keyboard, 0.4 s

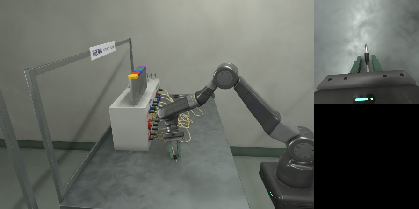R 66 666 983, 7 88 -48, -99 1 -13, 30. Base. Camera 686, -2 36 93, 100 5 0

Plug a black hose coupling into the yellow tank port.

> d1 f3 x30
